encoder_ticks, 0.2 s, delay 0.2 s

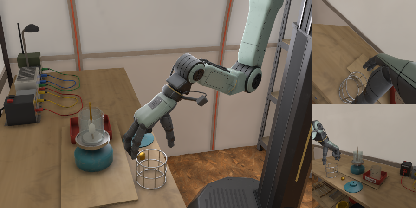R joints -47 6 111 -12 -81 18, 451 368 125, 0 0 -100, 88 47 0, 108, tips 19 -7 149, 31 119 150, 8 120 150, -13 48 79. Torso joints 655. Base. Camera 406 1183 698, 4 -89 -46, -100 -6 2
1511,2111,3307,1915,1127,2248,108,19,-7,149,31,119,150,8,120,150,-13,48,79,655,0,0,2048

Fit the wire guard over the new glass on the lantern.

1509,2101,3279,1909,1163,2263,108,19,-7,149,31,119,150,8,119,150,-13,48,79,655,0,0,2048
